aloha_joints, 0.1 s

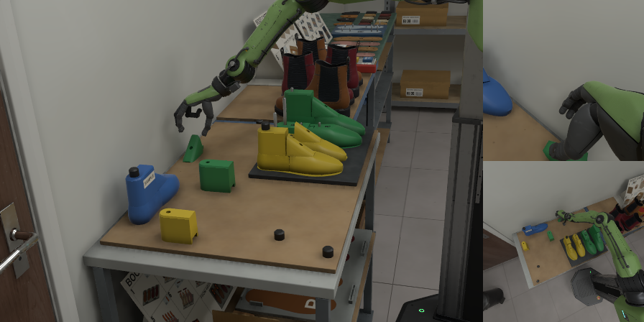R joints -55 86 60 -12 141, 279 -796 119, 19 -17 -97, 38 -90 23, 52, tips 15 13 124, 24 80 125, 6 80 125, -10 40 66. Torso joints 824. Base. Camera 1650 137 746, -79 -45 -41, -47 88 -7
[-0.966, 1.500, 1.046, -0.215, 2.460, 0.54, 0.015, 0.013, 0.124, 0.024, 0.080, 0.125, 0.006, 0.080, 0.125, -0.010, 0.040, 0.066, 0.824, 0.000, 0.000, 0.000]

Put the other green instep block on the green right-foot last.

[-0.969, 1.445, 0.950, -0.185, 2.538, 0.54, 0.015, 0.013, 0.124, 0.024, 0.081, 0.125, 0.006, 0.080, 0.125, -0.010, 0.040, 0.066, 0.824, 0.000, 0.000, 0.000]
